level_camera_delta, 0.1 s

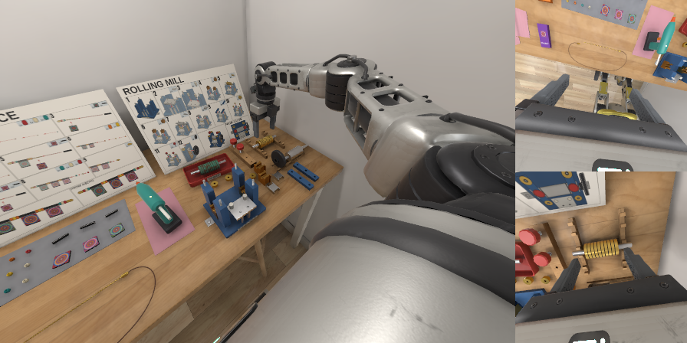R 28 386 606, 0 100 0, 73 0 69, 80. L -353 112 18, 0 100 0, 76 0 64, 110. Base. Head -40 46. Camera 464, 0 72 69, 100 0 0

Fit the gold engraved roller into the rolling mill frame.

R500502499500502500500 L500500500 B500500500
